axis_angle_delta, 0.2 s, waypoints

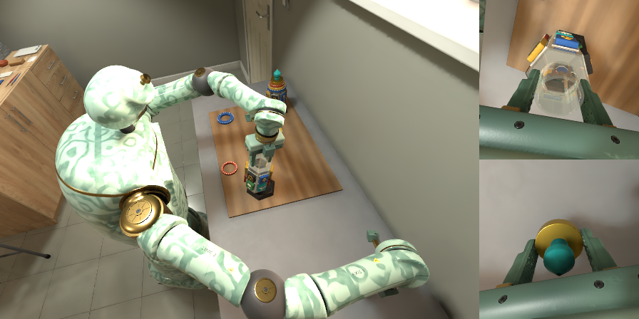R 570 -550 63, -1 -1 -100, 98 -21 -1, 58. L 460 -122 195, -12 9 -99, 99 -5 -13, 52. Base. Camera 274 -545 787, 16 61 -78, 92 -38 -11

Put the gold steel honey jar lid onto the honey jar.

right position: 0.0 0.1 0.1; rotation: 0.92 0.35 0.17 0.2; gripper: 4.8
left position: 2.0 -0.6 -0.9; rotation: 0.65 0.76 -0.08 1.0; gripper: 4.2
base: 0.0 -0.1 0.0
